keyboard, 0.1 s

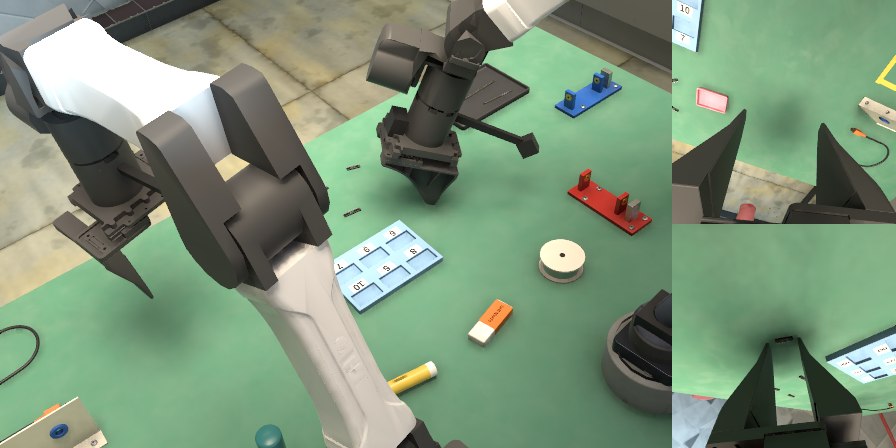R 47 692 738, -38 93 -2, 5 0 -100, 29. L -235 552 510, 7 100 1, -69 5 -73, 75. Camera 706, -9 71 70, 99 12 0

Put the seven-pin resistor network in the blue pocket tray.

R> x12
